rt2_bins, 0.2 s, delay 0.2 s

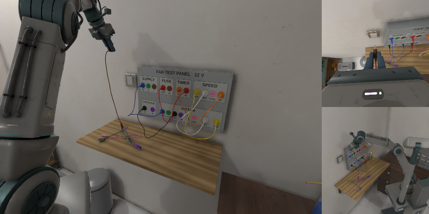R 350 559 508, 45 39 -80, 62 -78 -4, 10. Base. Camera 212 -313 487, 42 84 -34, 90 -44 2

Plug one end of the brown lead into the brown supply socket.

0 128 131 134 129 126 132 255 128 128 128
